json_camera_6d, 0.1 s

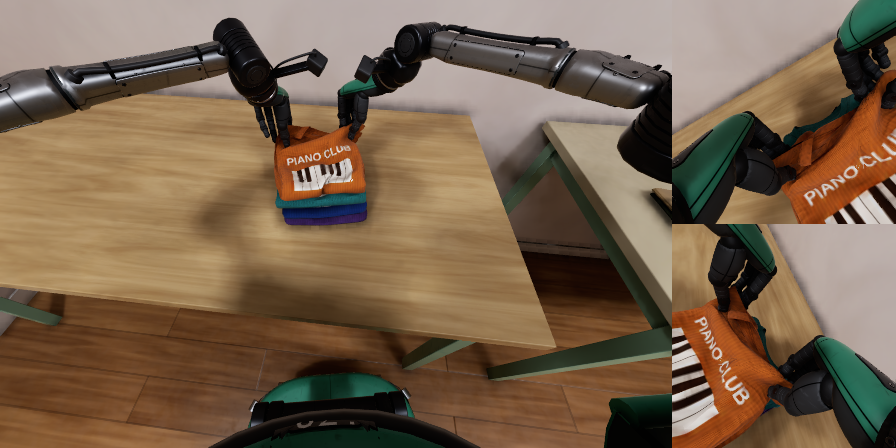R 32 -216 576, -8 63 77, -68 -60 42, 3, tips 22 37 125, 22 57 127, 2 52 126, -13 47 121, -28 49 109. L -110 -195 560, 7 62 78, 8 77 -63, 4, tips 13 -33 125, 22 -52 126, 3 -52 128, -13 -49 123, -27 -49 109. Base. Camera 461, 1 -59 -81
{"right": {"position": [0.032, -0.216, 0.576], "rotation": [-0.726, 0.491, -0.482, -0.683, -0.598, 0.419], "gripper": 0.003, "thumb": [0.022, 0.037, 0.125], "index": [0.022, 0.057, 0.127], "middle": [0.002, 0.052, 0.126], "ring": [-0.013, 0.047, 0.121], "little": [-0.028, 0.049, 0.109]}, "left": {"position": [-0.110, -0.195, 0.560], "rotation": [0.994, -0.106, 0.002, 0.084, 0.774, -0.627], "gripper": 0.004, "thumb": [0.013, -0.033, 0.125], "index": [0.022, -0.052, 0.126], "middle": [0.003, -0.052, 0.128], "ring": [-0.013, -0.049, 0.123], "little": [-0.027, -0.049, 0.109]}, "base": [0.000, 0.000, 0.000]}

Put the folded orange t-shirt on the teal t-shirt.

{"right": {"position": [0.034, -0.215, 0.577], "rotation": [-0.727, 0.491, -0.480, -0.682, -0.595, 0.424], "gripper": 0.000, "thumb": [0.022, 0.082, 0.097], "index": [0.019, 0.027, 0.112], "middle": [0.006, 0.036, 0.118], "ring": [-0.013, 0.047, 0.122], "little": [-0.028, 0.049, 0.109]}, "left": {"position": [-0.112, -0.195, 0.561], "rotation": [0.994, -0.108, 0.005, 0.087, 0.772, -0.630], "gripper": 0.000, "thumb": [0.022, -0.082, 0.097], "index": [0.018, -0.024, 0.111], "middle": [0.006, -0.034, 0.118], "ring": [-0.013, -0.047, 0.122], "little": [-0.027, -0.049, 0.109]}, "base": [0.000, 0.000, 0.000]}
